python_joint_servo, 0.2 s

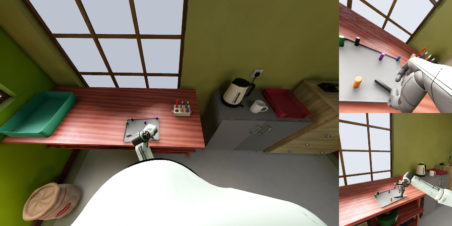R joints -9 -4 113 -27 -80 46, 543 -5 837, 7 0 -100, 79 -61 6, 10, tips 23 36 129, 23 78 131, 8 52 89, -13 48 80. Torso joints 676. Camera 101 -23 1650, 59 -19 -79, -30 -95 0
arm.servo_j([-0.163, -0.069, 1.976, -0.479, -1.388, 0.797])
arm.gripper.move(0.010)
arm.move_thumb(0.023, 0.036, 0.129)
arm.move_index(0.023, 0.078, 0.131)
arm.move_middle(0.008, 0.052, 0.089)
arm.move_ring(-0.013, 0.048, 0.080)
torso.move(0.676)

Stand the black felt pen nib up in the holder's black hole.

arm.servo_j([-0.150, -0.081, 1.974, -0.451, -1.367, 0.812])
arm.move_thumb(0.022, 0.036, 0.129)
arm.move_index(0.023, 0.077, 0.130)
arm.move_middle(0.008, 0.053, 0.089)
arm.move_ring(-0.013, 0.049, 0.080)
